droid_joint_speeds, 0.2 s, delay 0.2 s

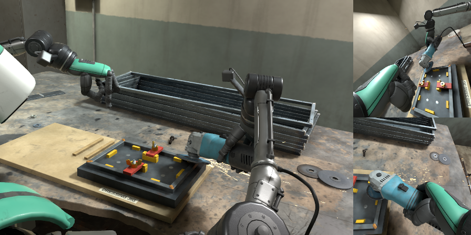R joints 106 40 -55 73 77 -97 49, 669 -208 129, -31 38 -87, 90 -18 -40, 30, tips 23 27 123, 19 78 125, 3 66 124, -12 64 121, -26 68 109. L joints 137 64 -90 114 99 -49 12, 583 111 215, 24 -24 -94, -69 64 -34, 0, tips 21 -44 80, 18 -45 124, 6 -44 74, -10 -40 66, -23 -38 60. Torso joints 75. Base. Camera 6 -509 500, 77 53 -35, 59 -80 7

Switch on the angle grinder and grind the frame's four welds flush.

[0.00, 0.00, 0.00, 0.00, 0.00, 0.00, 0.00, 0.85, 0.000, 0.000, 0.000, 0.000, 0.000, 0.000, 0.000, 0.000, 0.000, 0.000, 0.000, 0.000, 0.000, 0.000, 0.000, 0.00, 0.00, 0.00, 0.00, 0.00, 0.00, 0.00, 1.00, 0.000, 0.000, 0.000, 0.000, 0.000, 0.000, 0.000, 0.000, 0.000, 0.000, 0.000, 0.000, 0.000, 0.000, 0.000, 0.000, 0.000, 0.000, 0.00]
